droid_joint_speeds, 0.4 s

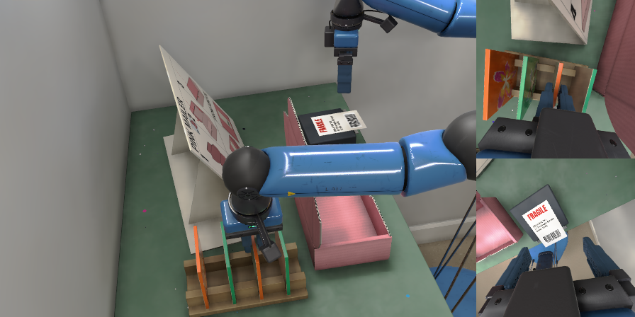R joints -2 -2 115 0 -114 2, 412 -206 191, 0 0 -100, 0 -100 0, 94. L joints 9 18 74 15 -89 -81, 558 232 108, 8 -25 -97, -95 -31 0, 13. Torso joints 821. Base. Camera 404 831 815, 20 -74 -64, -98 -18 -10

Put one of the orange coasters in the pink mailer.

[0.00, 0.00, 0.00, 0.00, 0.00, 0.00, 0.00, 0.00, -0.01, 0.08, 0.00, -0.08, 0.02, 1.00, 0.000, 0.000, 0.000, 0.000]
